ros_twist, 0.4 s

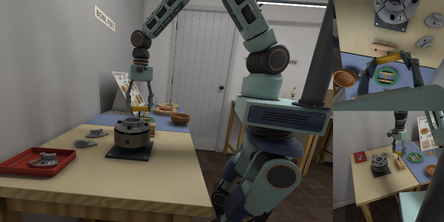R 513 111 122, -1 0 -100, 74 67 -1, 79. Base. Camera 201 704 268, 29 -93 -22, -95 -31 8

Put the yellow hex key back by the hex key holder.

twist: {linear: {x: 0.000, y: 0.000, z: -0.002}, angular: {x: 0.00, y: 0.00, z: 0.00}}
gripper: {position: 0.104}
cmd_vel: {linear: {x: 0.000, y: 0.000}, angular: {z: 0.000}}
